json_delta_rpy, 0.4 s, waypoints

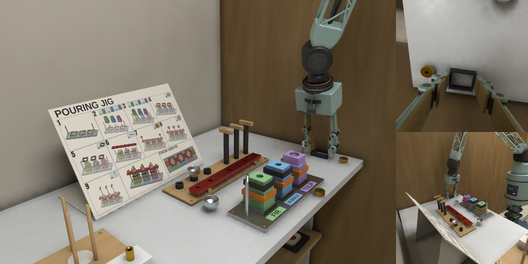R 727 -328 32, 0 -31 -95, 100 1 0, 58. Camera 323 697 456, 66 -68 -32, -72 -69 -3

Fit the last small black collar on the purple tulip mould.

{"arm": {"position": {"x": -10.5, "y": 115.0, "z": 99.7}, "rotation": {"roll": 0.0, "pitch": -0.1, "yaw": 0.0}, "grip": 0.29}}
